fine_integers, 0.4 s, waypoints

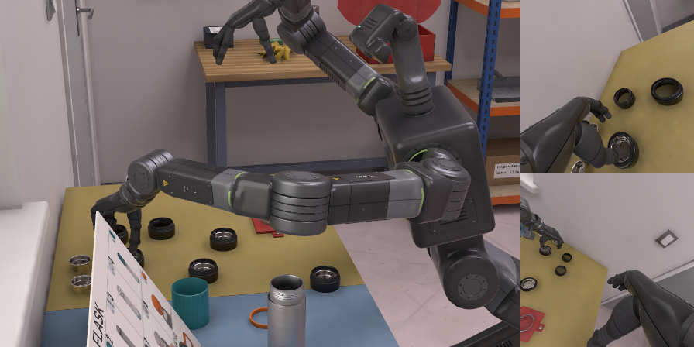R 448 -140 345, 0 0 -100, 100 0 0, 96, tips 15 -12 123, 21 106 124, 4 106 125, -13 107 122, -28 104 102. L 700 156 50, 7 -6 -100, -78 62 -9, 55, tips 15 -12 125, 24 -82 125, 6 -82 126, -10 -40 61, -22 -40 56. Base. Camera 425 1617 794, 0 -93 -38, -100 1 0
44765,-13988,34546,22207,22204,-10,9600,1494,-1203,12306,2111,10564,12424,395,10632,12533,-1254,10668,12163,-2814,10435,10223,69960,15615,5036,-13489,27894,-1288,5521,1529,-1181,12464,2414,-8159,12544,628,-8244,12564,-1000,-4034,6084,-2160,-3982,5588,0,0,0

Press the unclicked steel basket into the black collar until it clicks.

44752,-13985,34553,22210,22207,-19,9600,1492,-1200,12307,2112,10562,12425,393,10631,12533,-1256,10665,12164,-2815,10434,10224,70349,15290,2158,-13435,27789,-1518,5616,1541,-1070,12464,2412,-8199,12544,624,-8282,12564,-997,-4004,6574,-2084,-3943,5904,11,10,-2
